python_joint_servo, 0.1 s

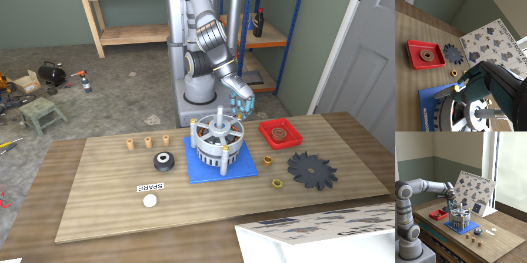R joints -15 -12 -15 120 26 46 -54, 417 60 133, -1 -1 -100, 79 62 -2, 13, tips 13 22 105, 13 57 105, 5 37 60. Torso joints 404. Base. Camera 913 -127 527, -74 10 -67, 14 99 -1
arm.servo_j([-0.256, -0.217, -0.270, 2.099, 0.460, 0.802, -0.936])
arm.gripper.move(0.013)
arm.move_thumb(0.013, 0.022, 0.105)
arm.move_index(0.013, 0.057, 0.105)
arm.move_middle(0.005, 0.037, 0.060)
torso.move(0.404)
base.move(0.000, 0.000, 0.000)

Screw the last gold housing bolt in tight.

arm.servo_j([-0.298, 0.055, -0.440, 1.843, 0.702, 1.280, -1.715])
arm.move_middle(0.005, 0.038, 0.061)
